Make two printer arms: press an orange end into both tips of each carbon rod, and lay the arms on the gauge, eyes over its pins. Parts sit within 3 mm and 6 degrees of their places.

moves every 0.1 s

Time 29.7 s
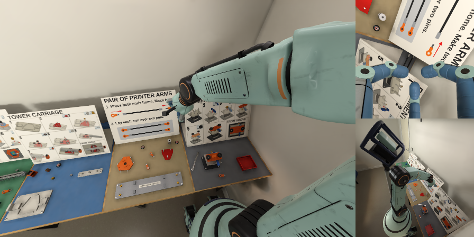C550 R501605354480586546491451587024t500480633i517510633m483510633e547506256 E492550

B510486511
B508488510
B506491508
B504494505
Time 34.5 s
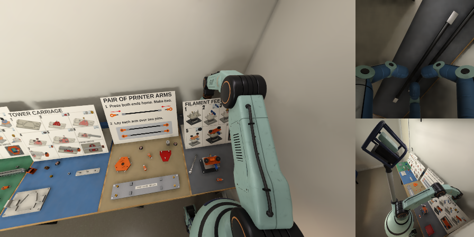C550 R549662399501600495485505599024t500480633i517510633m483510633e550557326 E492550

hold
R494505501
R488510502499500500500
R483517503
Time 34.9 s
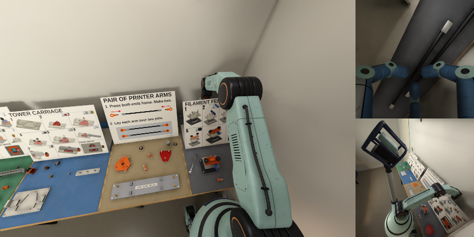C550 R546664400501600494485506599024t500480633i517510633m483510633e548559327 E492550

R483520503
R489518502
R496513501
R499508500
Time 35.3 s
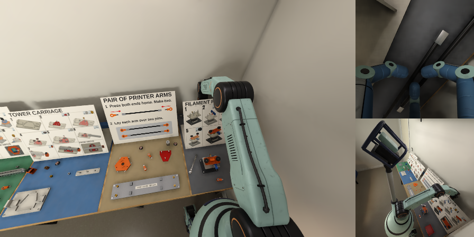C550 R542672400501600494485506599024t500480633i517510633m483510633e546564329 E492550

R500505500500500500500
R500503498499499500500
R500503496499498500500
R501502494499497500500
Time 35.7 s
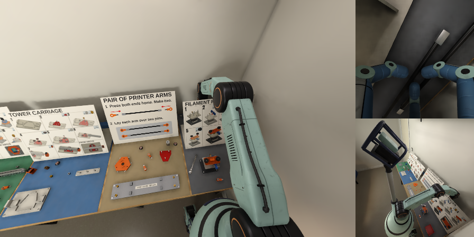C550 R542673400501600493483507598024t500480633i517510633m483510632e546564330 E492550

R501502493499497500500
R501500494499497500500
R501500495499496500500
R500500497
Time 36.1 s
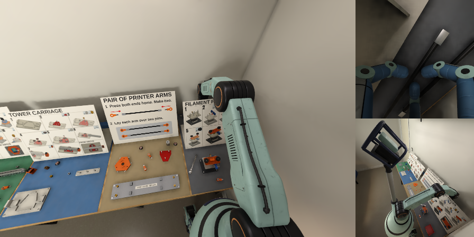C550 R542673397501600492478508597024t500480633i517510633m482510633e546563329 E492550

hold
hold
hold
R500500502501500500500
R499500503502500500500
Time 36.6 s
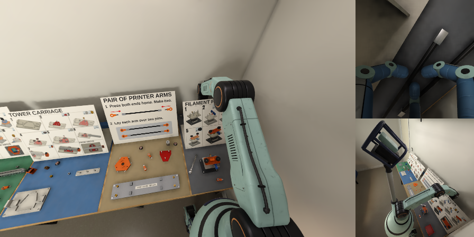C550 R542673398501600493478507597024t500480633i517510633m482510633e546563329 E492550

R499502502
R499504501
R500504501
R500503501
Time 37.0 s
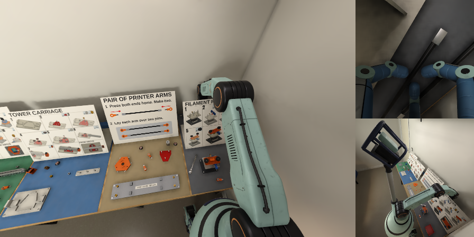C550 R542674398501600494478506597024t500480633i518510632m483509632e546564329 E492550

hold
Rm500501500
hold
Rm500501501
hold
Rt500505500i496499501m504499501
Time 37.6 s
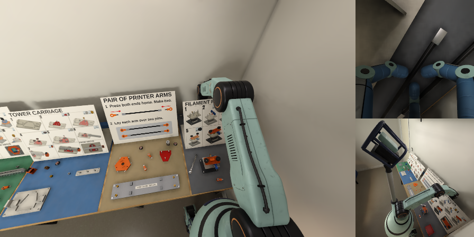C550 R542674398501600494478506597023t500480633i517509632m483509632e546564329 E492550

hold
R500502499t500505500i496498500m504498500
Rt500504500i496498500m504498500
R500502499500500500500t500504500i496497500m504498500
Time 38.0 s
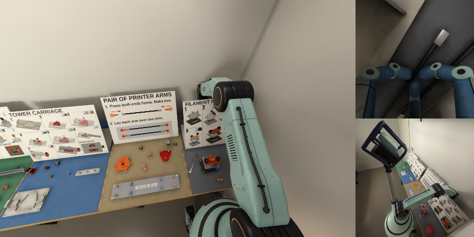C550 R542674398501600494478506597013t500486633i513508632m487507632e546563329 E492550

Rt500499500m504498501
Ri496497500m504498500
Ri496497500m504497500
Ri496497500m504497500
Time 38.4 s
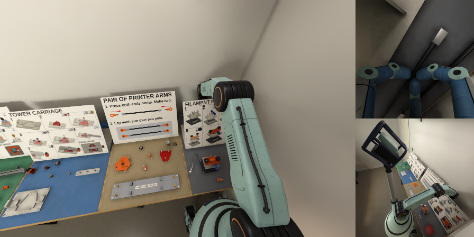C550 R542674398501600494478506597008t500485633i509505633m491505632e546563329 E492550

Ri496498500m504497500
Ri496497500m504497500
Ri498499500m502499500
Rt500509494i490494491m510494491
Rt500517487i481489480m519489480
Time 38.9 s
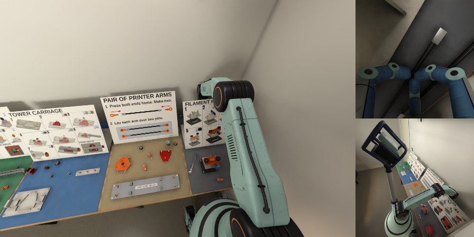C550 R542674398501600494478506597003t500485632i506504632m494503632e546563329 E492550

Rt500522483i475486471m525486471
Ri477486473m523486473
hold
hold
R500497500
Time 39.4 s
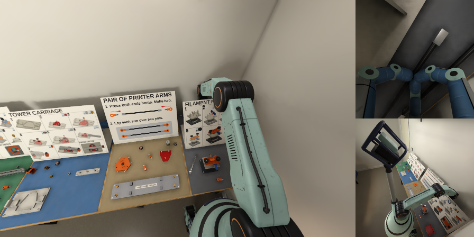C550 R542674398501600494478506597001t500488631i505504631m495504631e546563329 E492550

R500493500
R500489501
R500487501
R500483501501501501500
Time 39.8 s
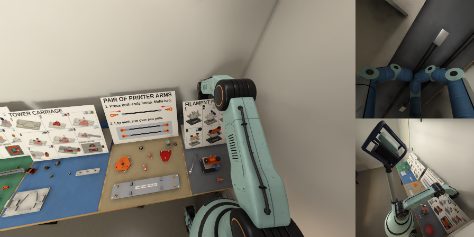C550 R542670398501600494478506597001t500488631i505504631m495504631e546561328 E492550

R500479500
R500485500
hold
hold
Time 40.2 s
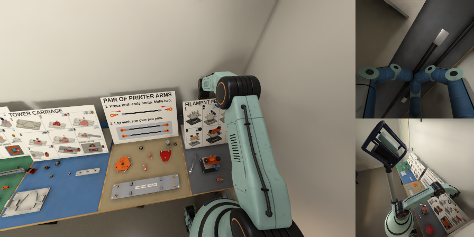C550 R542665398500600495479505598001t500488631i505504631m495504631e546557326 E492550

R500500500
hold
R500496500
R500491501
R500478502501501500500
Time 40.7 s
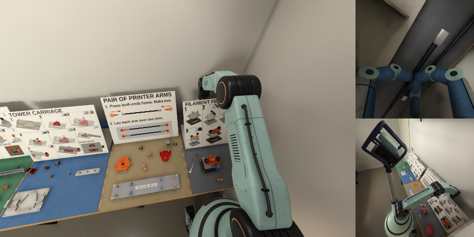C550 R542663399500600495479505598001t500488631i505504631m495504631e546556326 E492550

R500463502501502500500
R500451502502502500500
R500449502
R499450501501501500500
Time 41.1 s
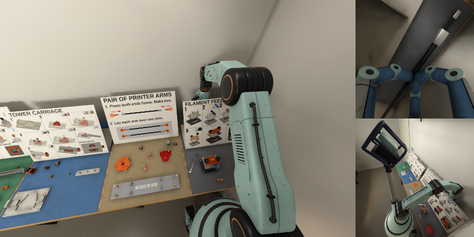C550 R542644400500600498481502598001t500488631i505504631m495504631e546547321 E492550

R499450501501502500500
R500450500501502500500
R500449500501501500500
R500448499502501500500
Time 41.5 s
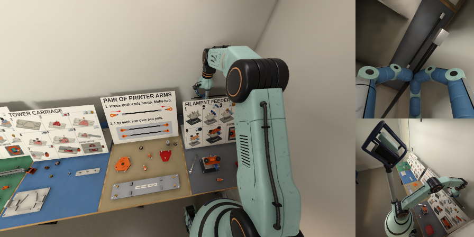C550 R541622400500600500484500599001t500488631i505504631m495504631e547540315 E492550

R499447498503501501500
R496445490505501502500
R492448478509501503500
R486459465514501505500
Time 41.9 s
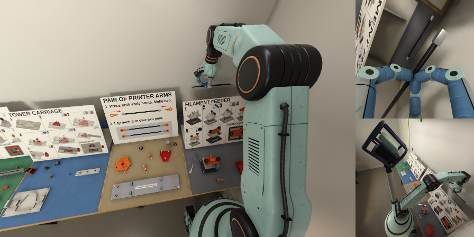C550 R540602397498600506485493599001t500488631i505504631m495504631e547528303 E492550

R479476452516501508500
R475493445515501509500
R473505444512501508500
R471513446509501508500
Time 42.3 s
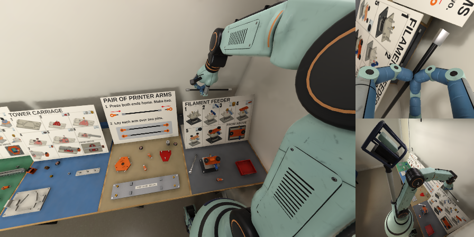C550 R529594375487594531489467594001t500488630i505504631m495504631e548510272 E492550

R470519450506501508500
R469522451503501507500
R469524453501501505500
R469526454499501505500
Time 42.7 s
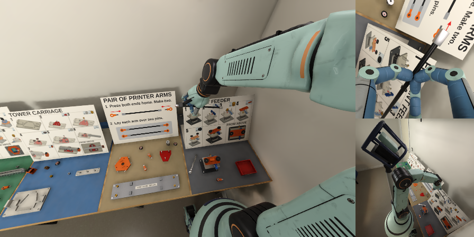C550 R517601356479590538494460591001t500488630i505504631m495504631e550506255 E492550

R468527454498500504500
R468528455497500503500
R467529456496501502500
R467529457494501501500
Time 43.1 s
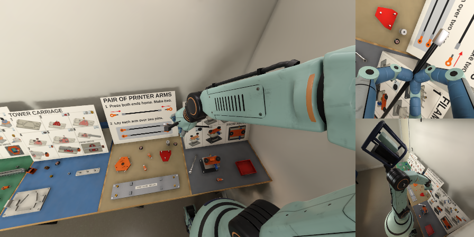C550 R501614334475590536498462592001t500488630i505504631m495504631e552505251 E492550

R466530457493501500500
R466531458492501499500
R465532458491501497500
R465532459491501495500
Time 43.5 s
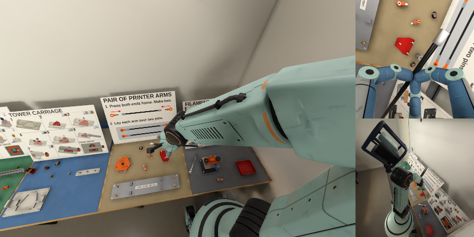C550 R488626318477593529499470595001t500488630i505504631m495504631e546506257 E492550

R466533460490501495500
R467535462489501494500
R468538463489501493500
R469541465489501492500
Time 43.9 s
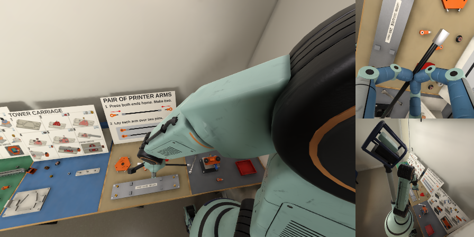C550 R472642298487598514499485599001t500488630i505504631m495504631e528511266 E492550

R472545468489502491500
R478544475490502492500
R486537485493501494500
R494525493496500496500
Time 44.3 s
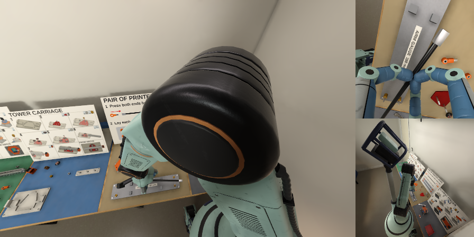C550 R464660287499600502500498600001t500488630i505504631m495504631e507522272 E492550

R498511498
hold
R500500500
hold
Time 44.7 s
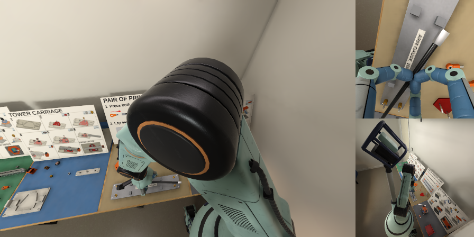C550 R463663286501600500500500600001t500488630i505504631m495504631e504524273 E492550

R500503501500499500500
R501507502500498499500
R501512503
R500514502
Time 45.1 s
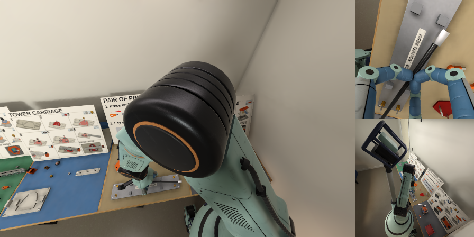C550 R463666287502600500498500600001t500488630i505504631m495504631e502526274 E492550

R500514500
R500512500
R500509500
R500506500
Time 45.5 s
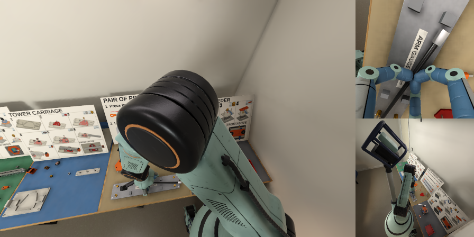C550 R463671287502600500498500600001t500488630i505504631m495504631e499530276 E492550

R500503500
hold
hold
Rt500518486i477485474m523486474
Rt500513491i484489483m516489483
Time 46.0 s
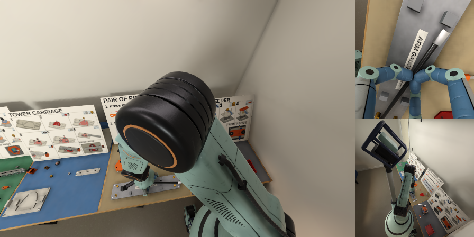C550 R463672287501600500498500600001t500488630i505504631m495504631e498530276 E492550

Rt500501498i499498495m501498495
Rt500493502i511505501m489505501
Rt500491503i512506502m488506502
Rt500492503i511505503m489505503
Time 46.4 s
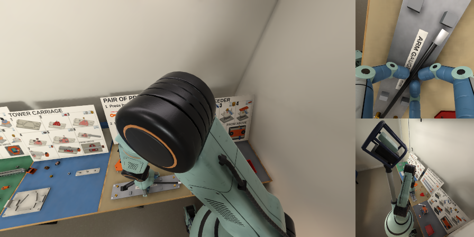C550 R463672287502600500498500600019t500481632i514509632m486509632e498530276 E492550

Rt500496500m494503501
Rt500498500m498501500
hold
Rt500501500
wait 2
R500492500
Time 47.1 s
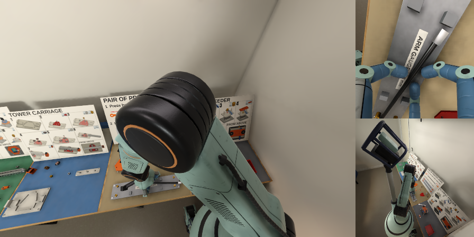C550 R463672287501600500498500600025t500479632i517510632m482510633e498530276 E492550

R501481501500500501500
R504463504502500504500
R508448509504499506500
R517444518507499508500
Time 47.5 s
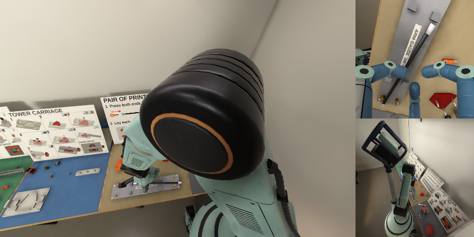C550 R465657289496600503498497600025t500479632i518510633m482510633e511520271 E492550

R524449527510499509500
R529456533512499509500
R532460538512499509500
R533465540511499508500
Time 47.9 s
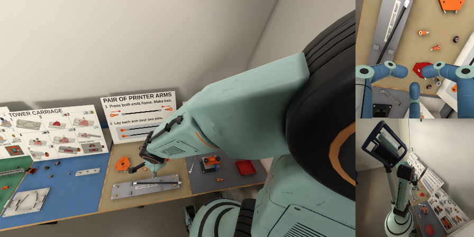C550 R476637303482597518498481598025t500479632i518510633m482510633e536509263 E492550

R535466542511499506500
R535468542510499504500
R535469544509499503500
R534469545508500501500
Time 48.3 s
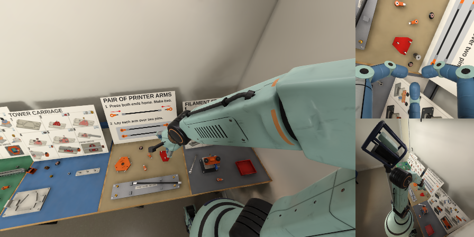C550 R489624319474592530498468595025t500479632i518510633m482510633e550506253 E492550

R534470546506500499500
R534471548505500498500
R533472548504499497500
R533472548502499495500
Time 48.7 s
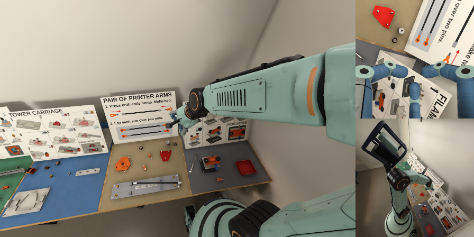C550 R505610341474589537496461592025t500479632i518510633m482510633e551505251 E492550

R533473550501500494500
R532475551500500493500
R531477552498500493500
R530479554495500492500
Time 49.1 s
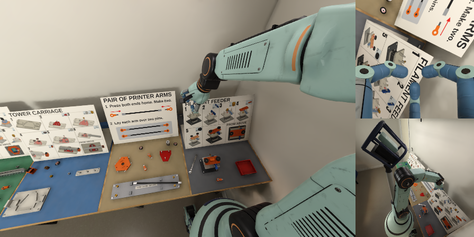C550 R520598362481591536492462592025t500479632i518510633m482510633e549507261 E492550

R529484556493500492500
R527490558489500492500
R524499558486500491500
R521516555484500491500
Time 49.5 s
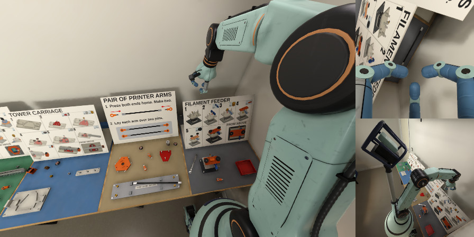C550 R532593386492598520488479597025t500479632i518510633m482510633e546517288 E492550

R516534547484500493500
R509549531488500496500
R503557515493500498500
R500556504497500499500
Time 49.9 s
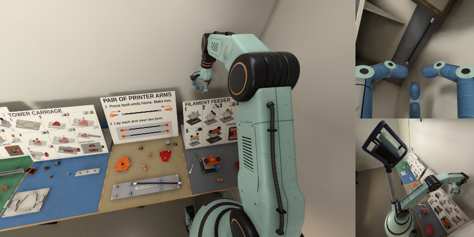C550 R537612399499600501487499599025t500479632i518510633m482510633e545537312 E492550

R499555501
R499553502
R499552503
R499552504502500500500
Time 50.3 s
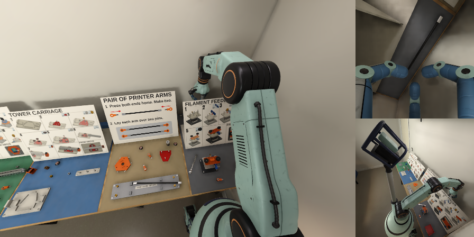C550 R537636400500600500487500599025t500479632i518510633m482510633e544544318 E492550

R499552504
R499551504503500500500
R499549505
R500540505503501500500
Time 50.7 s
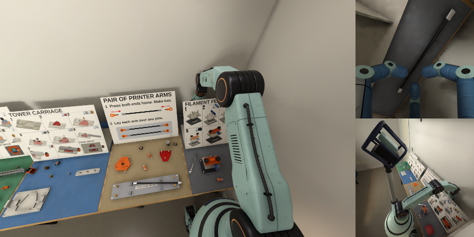C550 R536656402500600503487497599025t500479632i518510633m482510633e544553324 E492550

R500529504
R500515502
hold
hold
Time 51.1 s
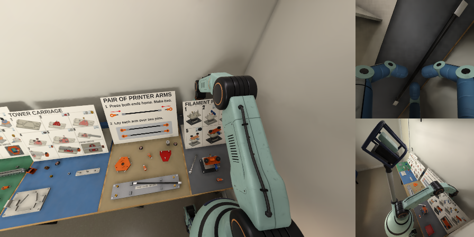C550 R536666403500600505488495599025t500479632i518510633m482510633e543557326 E492550

hold
R500503504502499501500
R500507507504499501500
R500510507504500500500
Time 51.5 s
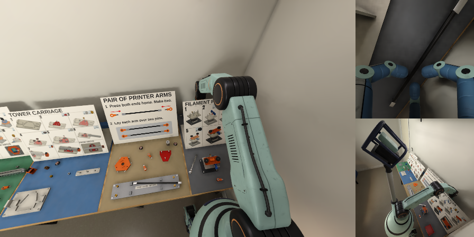C550 R536668405499600508487492599025t500479632i518510633m482510633e544558326 E492550

R499511506503500500500
R499512504
R500512501
R500509500
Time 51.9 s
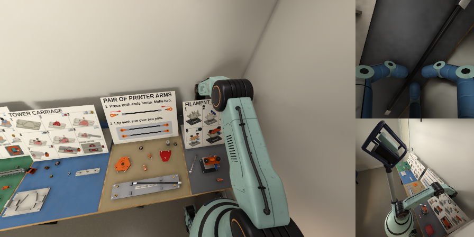C550 R536673406499600510487490599025t500479632i518510633m482510633e543561328 E492550

R500506500
R500503500
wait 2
Rt500504501i496497500m504497500
hold
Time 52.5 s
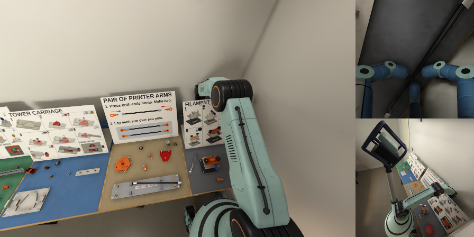C550 R536674406499599510487490599023t500480632i517510633m483510633e543562328 E492550

Rt500504501i496497500m504498500
Rt500504500i495498500m505498500
Rt500504500i495498500m505498500
Rt500504500i495498500m504497500
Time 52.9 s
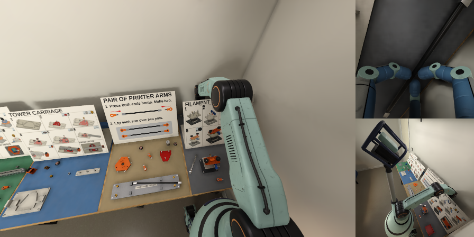C550 R536674406499599510487490599011t500486633i512507633m489507633e543562328 E492550

Rt500499500i495497500m504497500
Ri495497500m505497500
Ri495496499m505497499
Ri495496499m505496499
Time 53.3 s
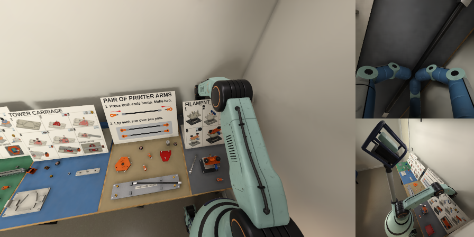C550 R536674407499599510487490599006t500485633i507505634m492505634e543562328 E492550

Rt500509495i490493491m510493491
Rt500516489i481488479m519489480
R500501500t500522483i475486469m525486469
Ri476486472m523486472
Rt500521484m524486472
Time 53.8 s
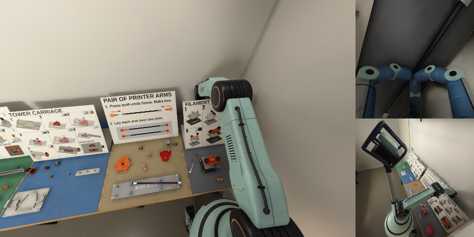C550 R536674406499599510487490599001t500487631i505504632m495504632e543562328 E492550

Ri476485472m524485472
hold
hold
R500497500
R500494500
